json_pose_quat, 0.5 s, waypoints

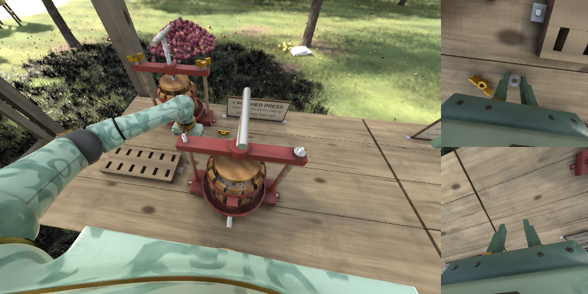R 420 -476 1096, 0 0 -100, 8 100 0, 36. L 519 198 831, 0 -1 -100, 10 100 -1, 23. Base. Head 9 54. Camera 137 11 1369, 58 9 -81, 15 -99 0
{"right": {"position": [0.420, -0.476, 1.096], "rotation": [0.002, -0.040, -0.999, -0.002], "gripper": 0.036}, "left": {"position": [0.519, 0.198, 0.831], "rotation": [0.002, 0.049, 0.999, -0.003], "gripper": 0.023}, "base": [0.000, 0.000, 0.000], "head": [0.152, 0.941]}

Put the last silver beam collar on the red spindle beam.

{"left": {"position": [0.453, 0.173, 1.007], "rotation": [0.000, 0.049, 0.999, -0.003], "gripper": 0.000}, "head": [0.149, 0.942]}
